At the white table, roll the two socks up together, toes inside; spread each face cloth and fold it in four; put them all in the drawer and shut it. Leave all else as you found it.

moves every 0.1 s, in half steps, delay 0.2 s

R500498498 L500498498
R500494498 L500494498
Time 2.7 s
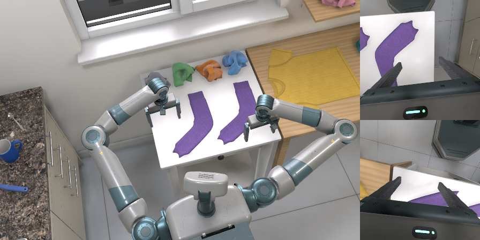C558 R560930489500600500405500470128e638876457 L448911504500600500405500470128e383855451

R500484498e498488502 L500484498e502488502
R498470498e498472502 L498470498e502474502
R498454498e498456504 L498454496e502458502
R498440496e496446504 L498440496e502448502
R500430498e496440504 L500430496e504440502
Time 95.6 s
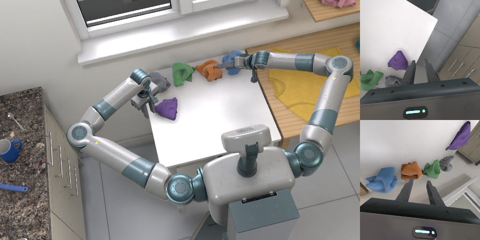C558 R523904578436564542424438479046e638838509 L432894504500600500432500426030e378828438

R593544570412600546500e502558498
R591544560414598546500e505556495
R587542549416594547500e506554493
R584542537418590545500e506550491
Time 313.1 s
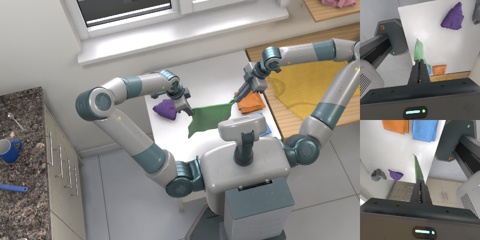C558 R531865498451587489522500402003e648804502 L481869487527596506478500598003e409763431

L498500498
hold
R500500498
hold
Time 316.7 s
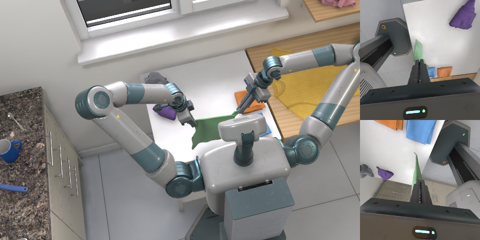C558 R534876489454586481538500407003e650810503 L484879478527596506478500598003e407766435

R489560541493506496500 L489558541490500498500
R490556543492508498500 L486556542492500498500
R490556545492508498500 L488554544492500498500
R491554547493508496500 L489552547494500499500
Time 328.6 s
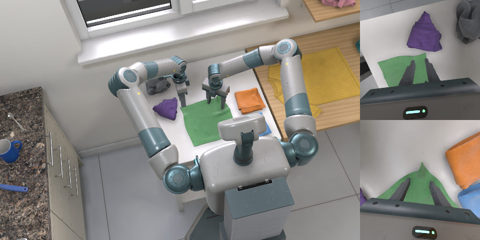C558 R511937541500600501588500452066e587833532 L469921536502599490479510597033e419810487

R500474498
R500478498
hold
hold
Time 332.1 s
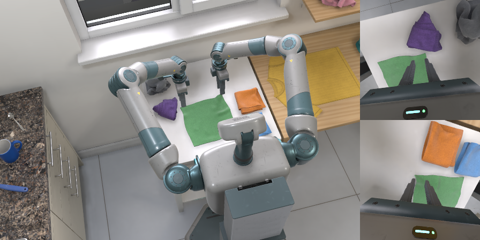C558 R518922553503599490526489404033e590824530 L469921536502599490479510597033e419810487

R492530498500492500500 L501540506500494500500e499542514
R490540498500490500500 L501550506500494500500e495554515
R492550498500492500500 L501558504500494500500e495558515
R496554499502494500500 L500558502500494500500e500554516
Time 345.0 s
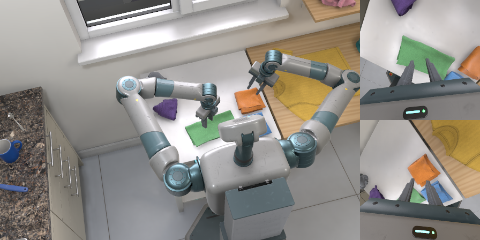C558 R557905540477596513581527448040e651862509 L500919504496600505563498578040e419832493

R517480535525462491500 L536502514495516503500
R515478534525462491500 L536502514495516503500
R513480532522462493500 L536502514495516503500
R511480531522462493500 L536502512496518501500
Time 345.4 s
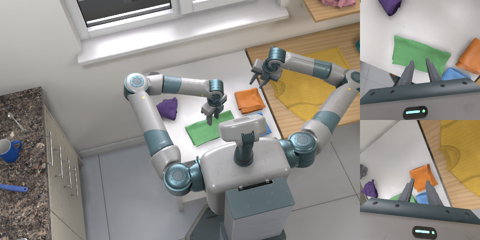C558 R560901545477595521591529471040e654859507 L506919507495600502569502572040e427832497

R512482529522462493500 L536504512496518501500
R510482527524462493500 L534504514497516503500
R508482526524462493500 L534506512497516503500
R507484524524460493500 L534506512497516503500
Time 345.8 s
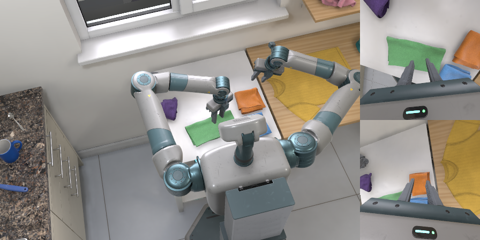C558 R562899551476593527596527495040e656858506 L512920509493600500576505565040e433833499

R505484522522460493500 L534508512495516503500
R505486522522462493500 L532510511495516503500
R504486519522462493500 L532512511495516503500
R502488517524462493500 L530512511495516503500
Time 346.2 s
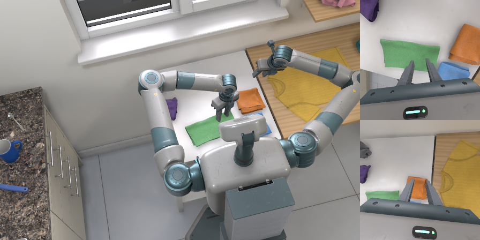C558 R564896555473590533596522520040e658857504 L518921511491600498581509557040e441835502

R501488515524460493500 L531514509495516503500
R499490512524462493500 L531514509495518503500
R500490510522462493500 L531516509495518503500
R498492508522462493500 L529518509495516503500
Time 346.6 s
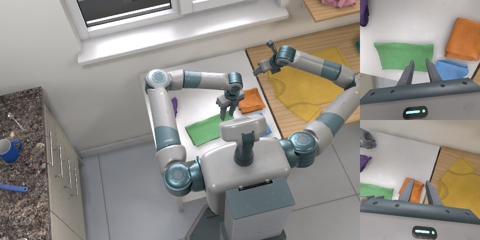C558 R564895558468587538589514543040e661857501 L523924513489599496586512549040e448837504

R497492505520466494500e516498483 L525518506497514503500
R497494503517472496500e516494485 L520516504498512502500
R498496502513480497500 L514510503
R496498499509486498500 L508506502500506500500
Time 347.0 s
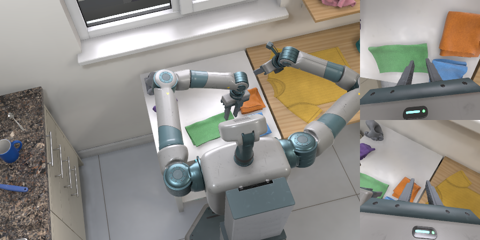C558 R564894560463583541579504561040e663858498 L528927515486599494590515541040e455840505

hold
R498496498 L502500498500502500500
hold
hold
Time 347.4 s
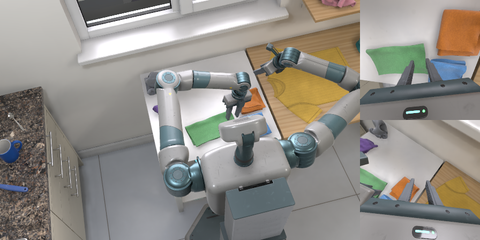C558 R564894560461582542574500567040e665857497 L529928516486599494591515538040e457841506

L498498498
hold
hold
hold
R497496497 L497498497
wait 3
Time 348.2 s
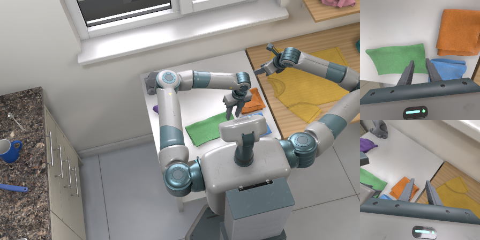C558 R564894560461582542574500567040e665857497 L530928516486599494591515538040e458841506

hold
Re498492500 L498502500500502500500
L498508500
L496520501500506500500
L496534499500510500500
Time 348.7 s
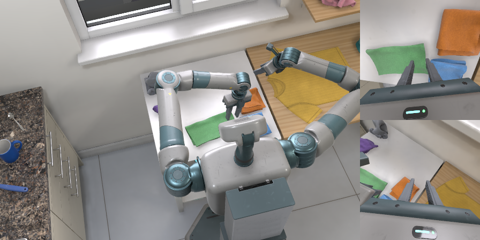C558 R564893560461582542574500567040e665857497 L529928516486599494591515538040e457841506

L496542501
R498498498 L498542500
L498534498
L498524498
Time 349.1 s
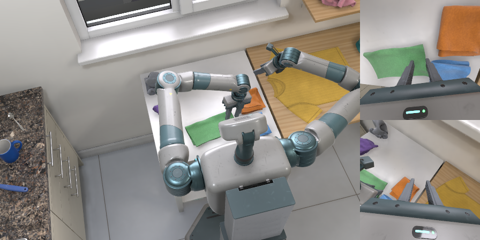C558 R564894560461582542574500567040e665856497 L529933516485599494593516533040e458843506

L498512498
hold
hold
hold
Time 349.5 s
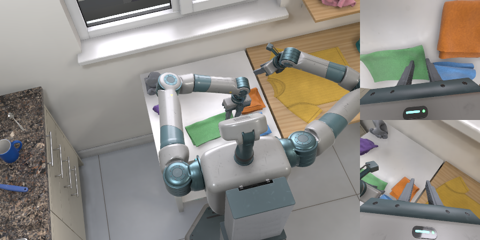C558 R564893560461582542574500567040e665855497 L529937516485599494593516533040e458846506

hold
hold
L498504498500500500495
hold
L498502498500500500495
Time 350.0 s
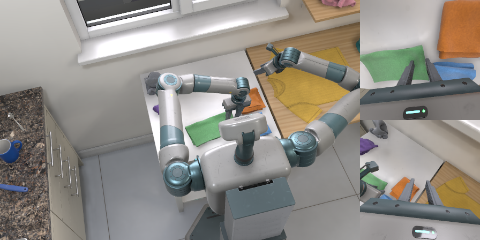C558 R564894560461582542574500567040e665856497 L529937516486599495593515533040e458846506

L498502498
L498502498500500500495
hold
L498502498500500500495
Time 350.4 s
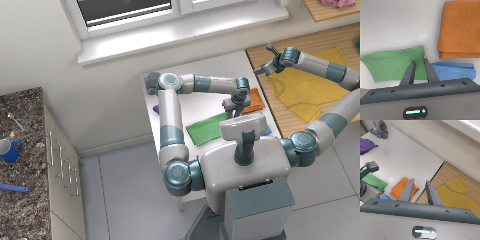C558 R564894560461582542574500567040e665856497 L529937516485599495593515533031e458846506

hold
L498502498500500500495
hold
L498502498500500498495
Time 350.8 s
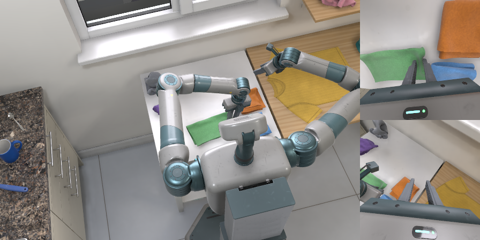C558 R564893560461582542574500567040e665856497 L529937516485599494593516533023e459846506

hold
L498502498500500498495
hold
L500504498500500500497
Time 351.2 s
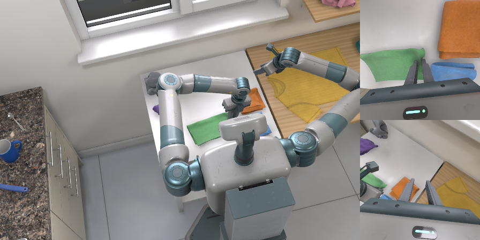C558 R564893560461582542574500567040e665856497 L529937516485599494593516533015e458846506

hold
L498504498500500500497
hold
hold
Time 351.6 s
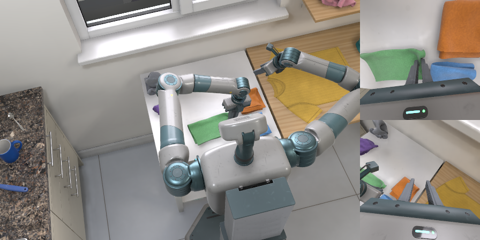C558 R564893560461582542574500567040e665856497 L529937516485599494593516533011e459846506

L498502498
L498502498500500498497
hold
hold
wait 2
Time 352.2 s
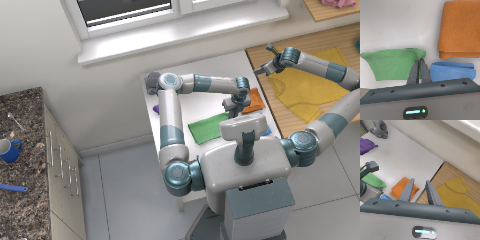C558 R564894560461582542574500567040e665856497 L529937516485599494593516533008e458846506

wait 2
L498496498
L498490498500500498500
L495476497503498495500
L491462496504498493500
L483444494505498487500
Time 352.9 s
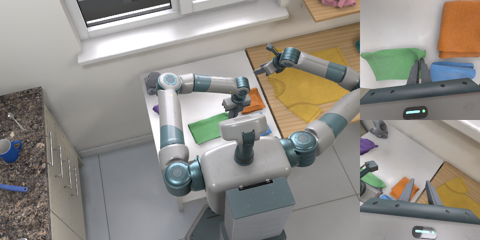C558 R564894560461582542574500567040e665856497 L529936516486599494593515533007e458846506

L476434488505498485500
L464432486506498481500
L455436482506498481500
L445448479507500479500
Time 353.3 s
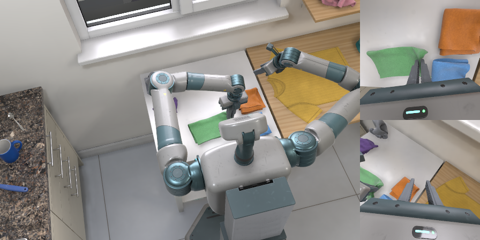C558 R564893560461582542574500567040e665856497 L526928515493600497594508534007e451841505

L438460476507500477500
L430474474510500476497
L429486472510500476500
L427492471510500476500
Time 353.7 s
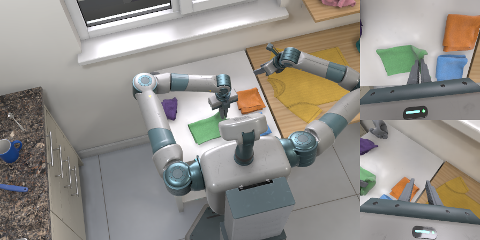C558 R564893560461582542574500567040e665856497 L518920512505600502594495535006e434837500

L427496471508500475500
L427502471508500473500e370534415
Re497504503 L428510473509500471505e374538406
L432520474511500472500
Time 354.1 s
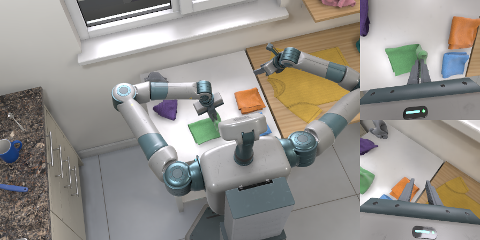C558 R564893560461582542574500567040e665856496 L506919508519598507592480534005e413840491

L438530476511500472500
L448536478509500477500
L459536482506500481500
L472526488505500487500
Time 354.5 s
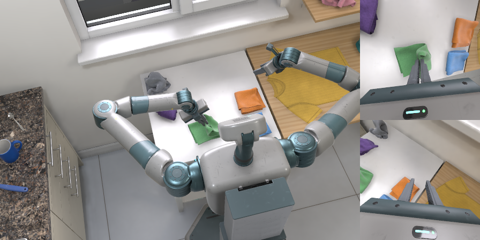C558 R564893560461582542574500567040e665856496 L495922504534593512587464533005e393847475

L481518492504500491500
hold
L497504497
hold
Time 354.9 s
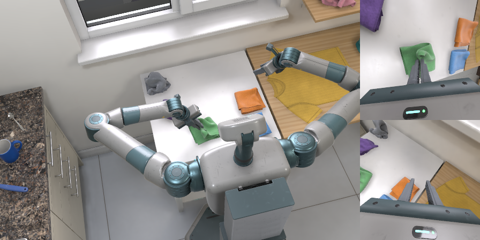C558 R564893560461582542574500567040e665856496 L490927503541590515584457531005e384854465

hold
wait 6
L497500497501500496500
L493504496501500494500
L483510492505500489500
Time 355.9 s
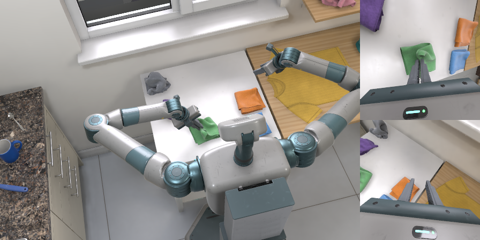C558 R564893560461582542574500567040e665856497 L490927503541590515584456531005e383854464

L477514491505500485500
L472518488508500481500
L474520490509500479500
L479518491508500481500
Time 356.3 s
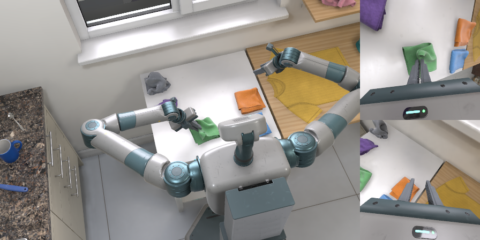C558 R564894560461582542574500567040e665856497 L488929502546587517582451530005e380857458

L487514493505500485500
hold
L497502497
hold
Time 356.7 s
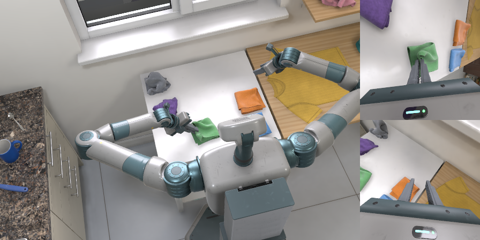C558 R564893560461582542574500567040e665856496 L484932501555581520576442528005e374861448

hold
hold
L500498498500500500540e501492504
L498498498
L498494498
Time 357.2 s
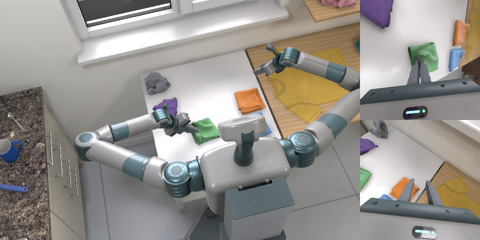C558 R564893560461582542574500567040e665856497 L484932501555581520576441528005e374862446

L497492497
L495490497
L493490496
hold
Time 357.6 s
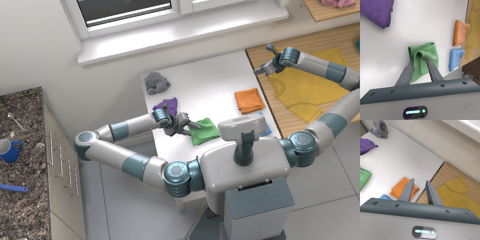C558 R564893560461582542574500567040e665856497 L484932500555581520576441528045e374860446

L497494497
hold
hold
hold
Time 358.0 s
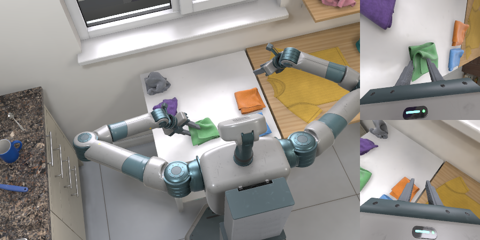C558 R564893560461582542574500567040e665856496 L483931500555581520576441528045e373860445

L497496497
L493492496
L485484493500500502500
L477474491499500504500
L472462489498498508500
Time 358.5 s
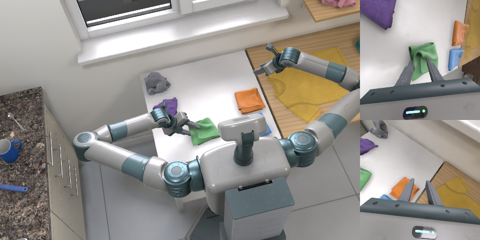C558 R564893560461582542574500567040e665856496 L482930500555581520576441528045e373859445

L465450490496496509500
L464444496495492511500
L467440503493490513500
L471446510495488513500
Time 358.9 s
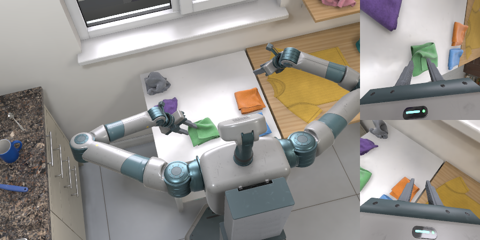C558 R564893560461582542574500567040e665856496 L478925499552583520577444529045e371855442

L478456514495490513500e504458517
L485468511496492509500
L492478508
L495488503
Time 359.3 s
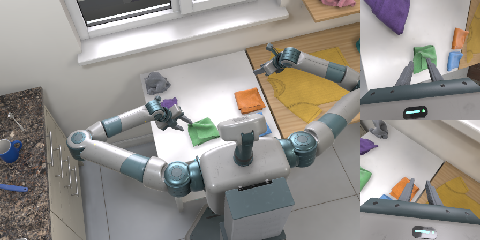C558 R564893560461582542574500567040e665856496 L473916500545587520579450536045e371849442

hold
hold
hold
L501500494500500500479
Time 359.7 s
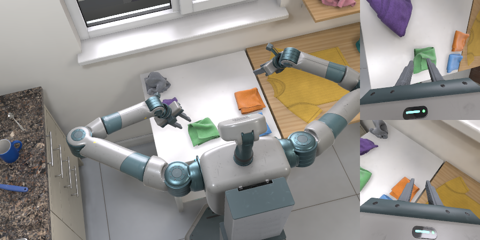C558 R564893560461582542574500567040e665855496 L472914502543588520580453538045e371846443

L504502491500502500500
L508506483500504498500
L512512476503508495500
L517518469504510493500
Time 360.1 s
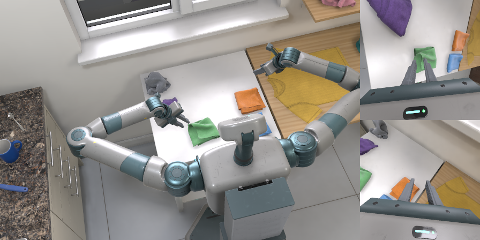C558 R564893560461582542574500567040e665855496 L472914501543588520580453538024e371846443

L523524462504514491500
L528530459505516489500
L531534462505518489500
L532536468505518487500
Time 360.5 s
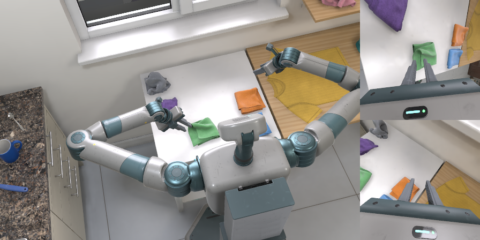C558 R564893560461582542574500567040e665855496 L475917496548586518580449532024e370849441

L533538473505518487500
L533542481502514490500
L534546487501508494500
L536546496e515530532
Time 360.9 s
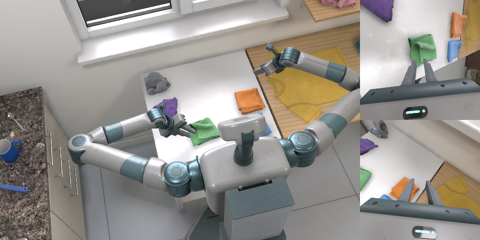C558 R564893560461582542574500567040e665855496 L480923491555582515579443522024e370854440

L535542500e519530535
L536530502e518524537
L534516504e519520535
L528506504e516510530
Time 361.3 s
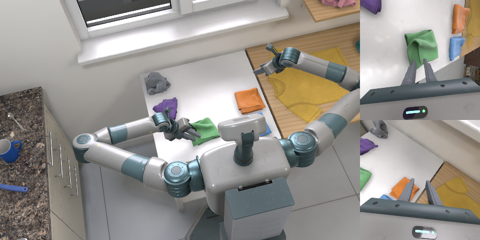C558 R564894560461582542574500567040e665856496 L486931490557581514578441521024e372860443

L518502502
L510500500
hold
hold
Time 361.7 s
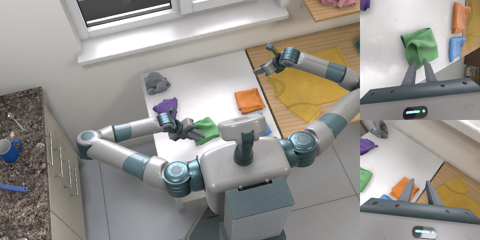C558 R564893560461582542574500567040e665855497 L490932491557581514578441521024e375862448

L500498498
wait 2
L500496498
L502494498
L507494497
L513494499
L516496500
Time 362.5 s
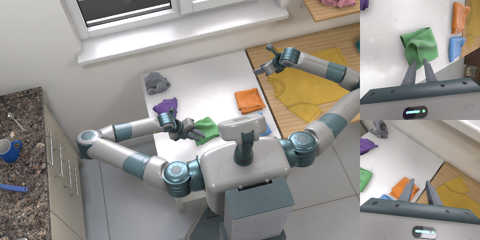C558 R564893560461582542574500567040e665855496 L490932491557581514578441521024e375862449

L516498502
L514498501
L510498502
hold
